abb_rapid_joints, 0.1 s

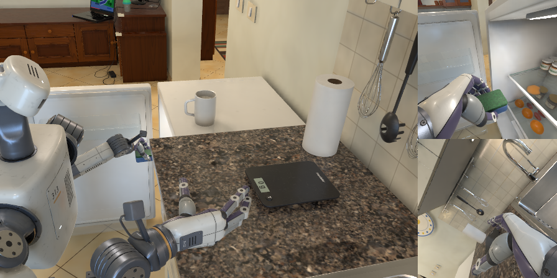R joints 43 45 4 129 -107 62 -78, 488 -184 1114, 23 97 5, 97 -23 0, 96, tips 15 -12 123, 21 106 124, 4 106 125, -13 107 122, -28 104 102. L joints -33 15 50 123 -2 -63 84, 259 644 629, 51 26 -82, 20 -96 -17, 47, tips 15 -15 125, 21 -77 125, 4 -76 125, -12 -74 122, -27 -81 109. Torso joints 469. Base. Camera 442 -740 1565, 5 85 -53, 100 -3 5
T_ROB_R: MoveAbsJ [42.9,44.6,4.1,128.7,-107.0,61.9,-78.2], vmax, fine, tool0;
T_ROB_R: g_MoveTo 96.0;
T_ROB_R: Set_thumb [14.9,-12.0,123.1];
T_ROB_R: Set_index [21.1,105.7,124.2];
T_ROB_R: Set_middle [3.9,106.3,125.3];
T_ROB_R: Set_ring [-12.6,106.7,121.6];
T_ROB_R: Set_little [-28.1,104.4,102.2];
T_ROB_L: MoveAbsJ [-32.7,14.6,49.6,122.6,-2.1,-62.6,84.4], vmax, fine, tool0;
T_ROB_L: g_MoveTo 46.5;
T_ROB_L: Set_thumb [15.2,-14.9,124.8];
T_ROB_L: Set_index [21.0,-76.6,125.4];
T_ROB_L: Set_middle [4.0,-76.1,124.8];
T_ROB_L: Set_ring [-12.4,-74.3,122.0];
T_ROB_L: Set_little [-27.2,-81.5,109.1];
Set_torso [469.2];
Set_base [0.0,0.0,0.0];

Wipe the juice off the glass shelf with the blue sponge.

T_ROB_R: MoveAbsJ [42.7,44.6,4.1,128.7,-107.1,61.8,-78.3], vmax, fine, tool0;
T_ROB_L: MoveAbsJ [-27.5,16.3,46.1,112.2,-5.7,-56.6,85.4], vmax, fine, tool0;
T_ROB_L: g_MoveTo 31.1;
T_ROB_L: Set_thumb [15.8,-19.8,124.6];
T_ROB_L: Set_index [20.8,-73.3,125.1];
T_ROB_L: Set_middle [4.1,-75.9,124.8];
T_ROB_L: Set_ring [-12.4,-73.8,122.0];
T_ROB_L: Set_little [-27.2,-81.3,109.1];
Set_base [-0.1,0.2,0.0];
